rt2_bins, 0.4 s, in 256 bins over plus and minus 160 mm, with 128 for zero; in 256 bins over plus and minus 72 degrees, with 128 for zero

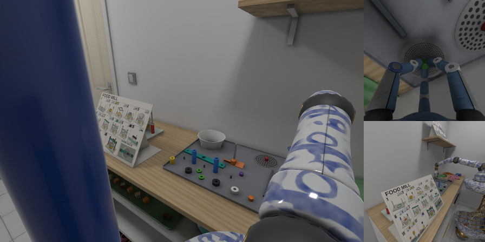R 720 -23 31, 7 0 -100, 90 44 6, 10, tips 0 -13 146, 12 7 146, -11 6 145. Base. Camera -91 35 504, 76 53 -38, 58 -82 0

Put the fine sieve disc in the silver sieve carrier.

0 105 174 173 128 129 132 255 128 128 128 128 128 128 128 128 128 128 128 128
